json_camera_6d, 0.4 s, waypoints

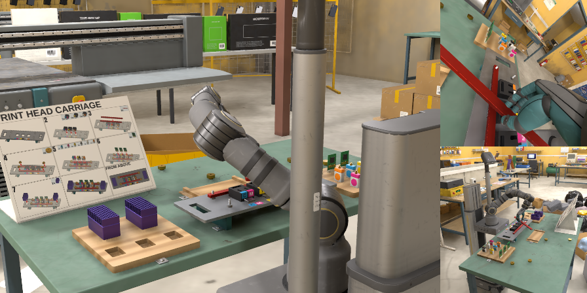R 71 57 1535, 1 97 25, 100 -2 2, 10, tips 13 26 104, 21 49 105, 5 49 105. Base. Camera 1390, -1 -97 -26
{"arm": {"position": [0.071, 0.057, 1.535], "rotation": [-0.025, -0.254, 0.967, 1.000, -0.018, 0.021], "gripper": 0.010, "thumb": [0.013, 0.026, 0.104], "index": [0.021, 0.049, 0.105], "middle": [0.005, 0.049, 0.105]}, "base": [0.000, 0.000, 0.000]}

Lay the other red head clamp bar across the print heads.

{"arm": {"position": [0.091, 0.066, 1.482], "rotation": [0.526, -0.215, 0.823, 0.850, 0.112, -0.514], "gripper": 0.000, "thumb": [0.015, 0.047, 0.097], "index": [0.018, 0.038, 0.101], "middle": [0.004, 0.039, 0.101]}, "base": [0.000, 0.000, 0.000]}
